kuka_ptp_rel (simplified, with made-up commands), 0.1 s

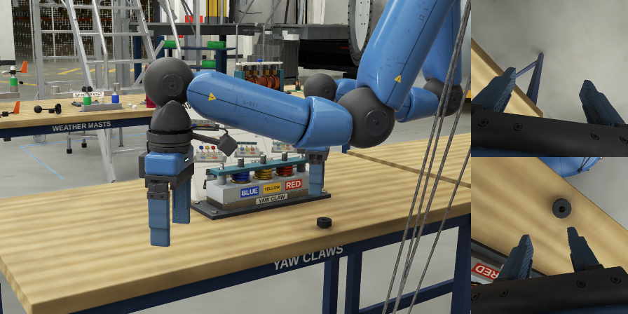R joints -29 -16 117 0 -101 30, 302 -93 89, 0 -1 -100, 1 100 -1, 51. L joints 25 17 91 0 -108 -25, 490 409 149, 0 0 -100, 0 100 0, 94. Torso joints 834. Base. Camera 211 1253 463, 20 -95 -22, -98 -21 1

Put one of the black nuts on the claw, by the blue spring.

R: PTP_REL {A1 -2.22, A2 -0.04, A3 -1.13, A4 0.13, A5 0.71, A6 4.49}
